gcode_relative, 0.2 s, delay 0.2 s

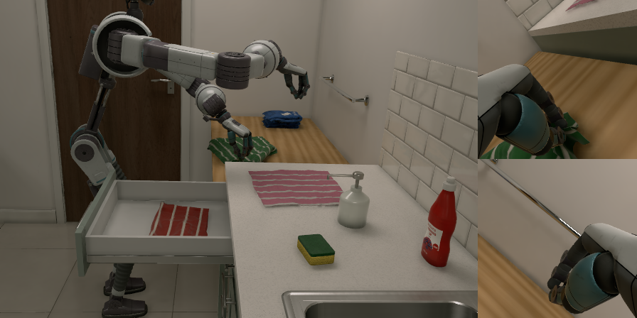R 812 -132 1114, 23 2 -97, 97 6 23, 0, tips 21 51 153, 30 66 154, 6 64 154. L 534 -216 860, 12 -8 -99, -81 57 -14, 0, tips 21 -52 152, 30 -68 155, 6 -64 153. Base. Camera 31 -2035 1503, 25 91 -33, 97 -25 5

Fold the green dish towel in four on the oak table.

T2 G91 G1 X0.0 Y0.0 Z0.0 A0.0 B0.0 C0.0 S44.2
T2 M100 (thumb) -0.1 4.6 -0.2
T2 M100 (index) 0.0 -5.5 -0.8
T2 M100 (middle) 0.0 -9.0 -0.5
